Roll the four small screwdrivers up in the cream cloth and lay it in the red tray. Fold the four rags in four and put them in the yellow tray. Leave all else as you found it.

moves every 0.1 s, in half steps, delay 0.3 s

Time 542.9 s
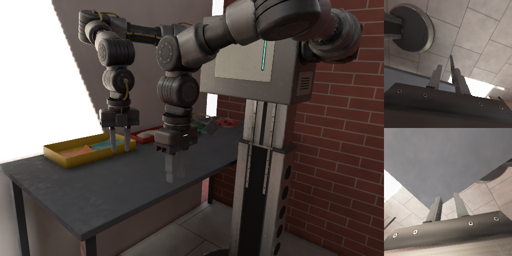C514 R446569448500600500590500544029e414475492 L493569402500600500444500417029e537473370

L503502500 B478499501
B468499495
B458500491
B449500489
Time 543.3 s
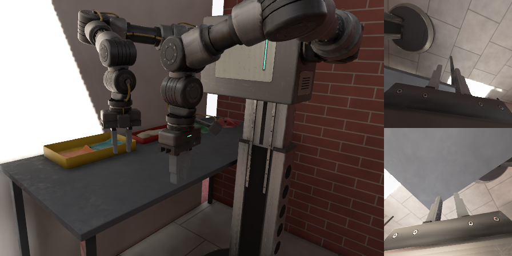C514 R448569446501600500589499546029e415475491 L495569402501600500446501416029e541473372

B443501489
B438501490
B432501492
B429502494
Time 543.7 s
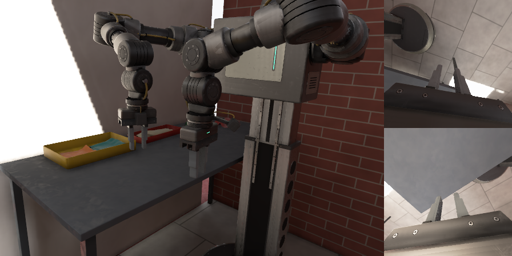C514 R460569458500600500589499546029e426475502 L507569413500600500447500415029e553473384

B427502494
B429502495
B429502498
B433502499
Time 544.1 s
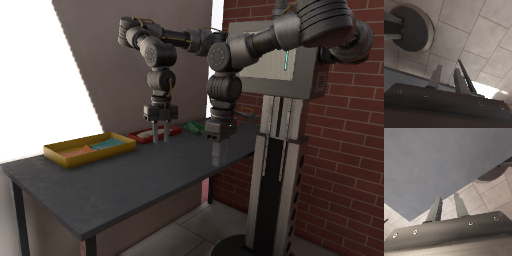C514 R477569479501600500589499546029e444475524 L524569435501600500446501416029e569473405

B439502500
B445502502
B453502503
B460501504
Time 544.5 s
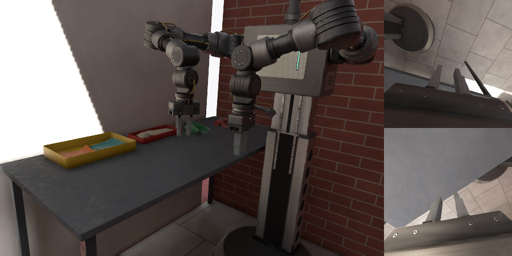C514 R495569503500600500589500545029e462475547 L542569458500600500445500416029e587473427

B470501504
B480501503
B490501501
B498501498
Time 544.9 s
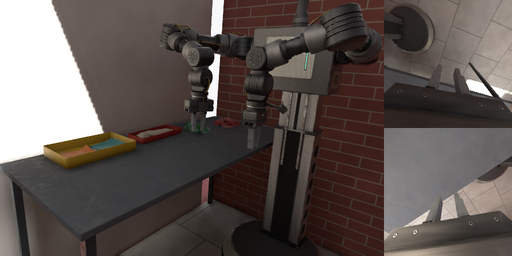C514 R509569519500600500589500545029e476475563 L556569474500600500445500416029e600473442

B502501492
B502501482
B502501473
R500500506 B502501466
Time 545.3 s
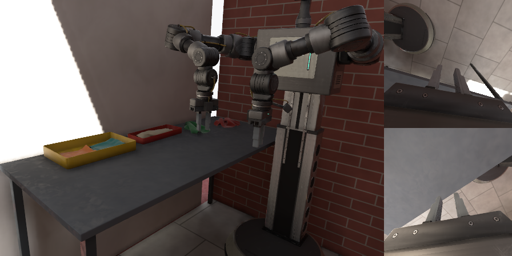C514 R513569522500600500589500545029e479475566 L560569477500600500446500416029e604473446

B503501459
R499502502 L499502502 B503501452
B504501446
L499502502 B505501440
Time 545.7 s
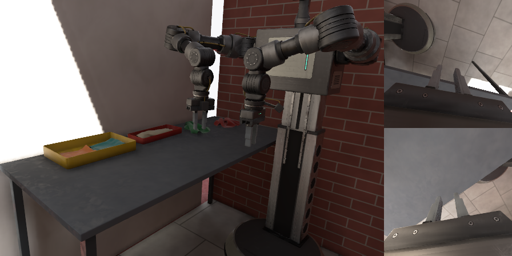C514 R509569529500600500592500540029e478475575 L553569481500600500440500420029e595473447

R500502503 B505501434
B505501428
B506501424
B507501420
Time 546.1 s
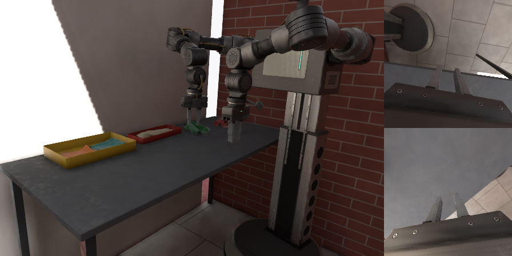C514 R502569546500600500597500525029e479475596 L539569492500600500429500430029e576473452

R500502500 B507501416
L499502502 B507501413
B507501410
R503502503 B507501408
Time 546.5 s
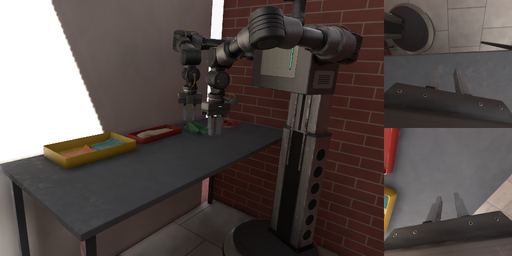C514 R497569571500600500600500505029e485475625 L522569511500600500416500446029e550473464

L502502501500502500500 B507501408
B508501407
B508501408
B507501411
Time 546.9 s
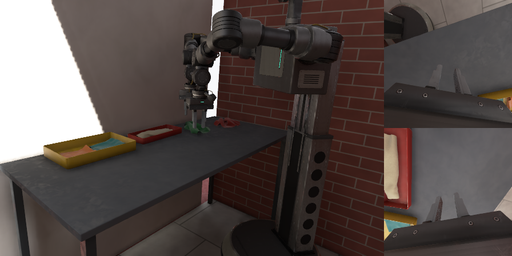C514 R498569601500600500598500480029e500475656 L507569537500600500405500468029e523473485

B507501412
B507501416
B507501419
B507501423
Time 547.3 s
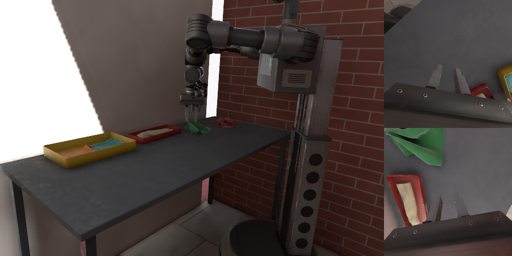C514 R507569631500600500590499456029e523475684 L500569566501600500400501494029e502473512

B507501429
R498500499 B506501434
B506502441
L500500497 B505502449
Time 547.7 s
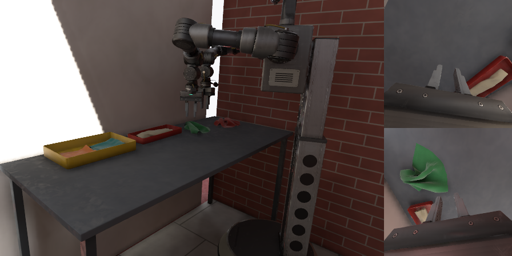C514 R521569654500600500578500437029e548475703 L499569593500600500401500516029e490473539

R500502497 B505502455
B504502463
B504502471
R498502499 L500502497500498500500 B503502479
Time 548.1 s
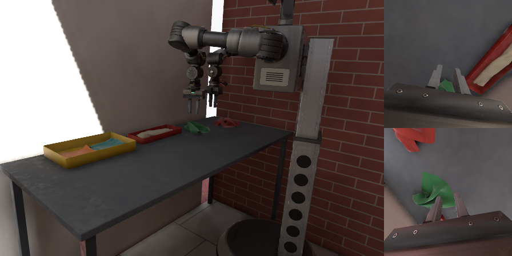C514 R535569670500600499566500425029e569475713 L503569613500600499405500532029e485473562

B502502488
hold
hold
hold
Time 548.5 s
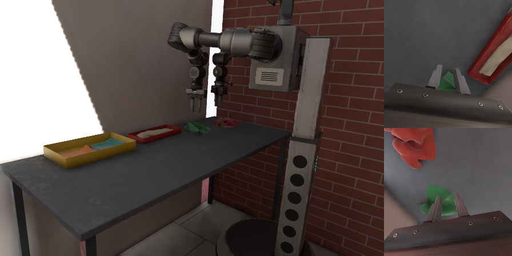C514 R543569677500600500559500420029e581475717 L506569623500600499409500540029e483473574

R498502499
hold
hold
L500502500
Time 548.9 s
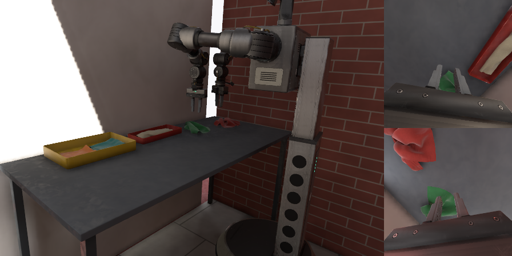C514 R544569678500600500559500419029e582475717 L506569624500600499409500541029e483473575

hold
hold
R496508502500492500500 L499508504501502498503 B500500500
R492516506500484500500 L498514509505504497504
R485526511500474500500 L497524513507508495500
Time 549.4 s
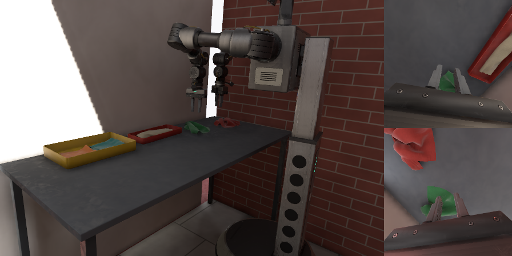C514 R543569677500600500559500419029e581475717 L506569624500600499409500541029e483473575

R481532513500468500500 L496528517510510495500
R477536514500464500500 L494532519511512494500
R477536514500462500500 L493532520511512494505
R478534516502462501500 L494532519511512494500
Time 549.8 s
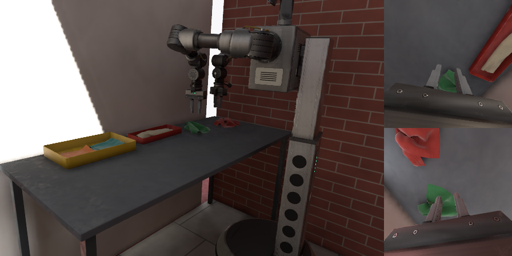C514 R541572679500600500569500427029e581476717 L506572626503600503410501544033e482475574

R480534514502462501500 L494532519511512494500
R480534514500464500500 L496530517511510494500
R480536514500464500500 L497530519512510492504
R477536514499464502500e485512490 L494530519512512492500
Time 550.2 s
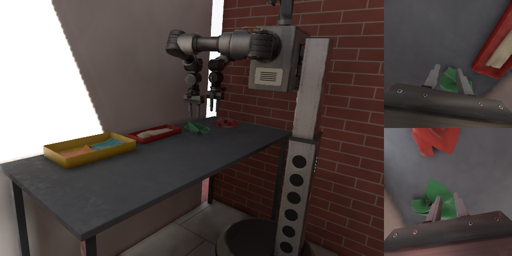C514 R537579682500600500585500448029e578481715 L505578630508599510414502552038e481481572

R477534514502462501500 L494532519511512494503
R477534514502462501500 L494532519511512494500
R480536514500464500500 L496530520511512494500
R478536516500464500500 L496530520511512494500
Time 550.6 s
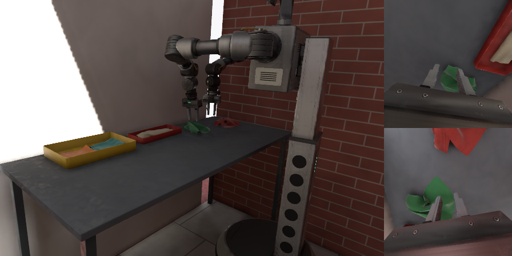C514 R532587685500600500597500475029e575484712 L503585634515597517420502559045e480488570

R478534513500464500500 L496530520511510494504
R478534513499462502500 L494532519511510494500
R480534514499464502500 L494530516511510494500
R485526511502472501500 L497522513508508494500
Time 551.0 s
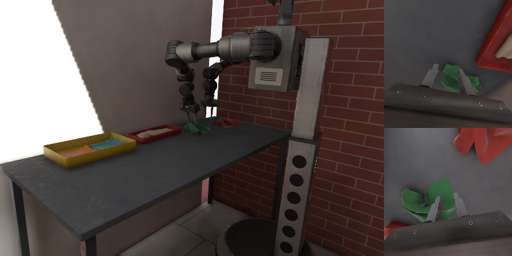C514 R528593688501600500600499497029e572487710 L503590638520595522424501565049e480493569

R491516508502484501500 L501514508505506497500
hold
R500504500500498500500 L502504501
hold
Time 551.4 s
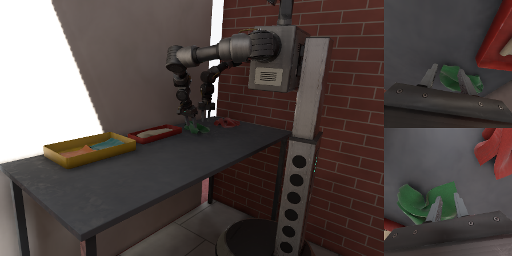C514 R524598690500600500598500519029e569491707 L502595641526593526429501570049e481498569

hold
hold
R500508500
R499516502
